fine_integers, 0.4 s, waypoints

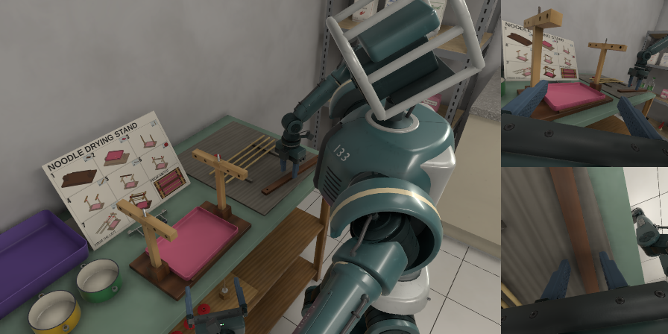R 245 -456 42, 0 0 -100, -79 61 0, 46. L 387 146 123, 38 -92 12, -92 -39 -3, 110. Base. Camera 194 700 932, 13 -79 -60, -99 -16 -1
24491,-45571,4191,-13907,28154,42,4643,38745,14586,12292,13751,-9504,15907,11000,0,0,0

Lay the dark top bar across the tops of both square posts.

24548,-45566,2244,-13951,28125,-7,4643,38715,14585,12333,13762,-9512,15898,11000,43,45,9
